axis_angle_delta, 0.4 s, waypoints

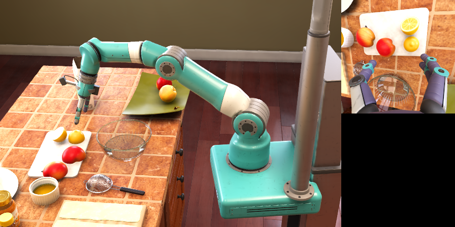R 608 -158 134, 30 11 -95, -8 -99 -14, 88, tips 0 -52 122, 10 50 123, -10 50 123. Camera 343 1308 1036, -2 -85 -53, -100 5 -4

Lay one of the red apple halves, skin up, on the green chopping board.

position: 5.4 8.8 -4.8; rotation: -0.17 -0.22 0.96 29.1; gripper: 8.8; thumb: 0.0 0.0 0.0; index: 0.0 0.1 0.0; middle: 0.0 0.1 0.0
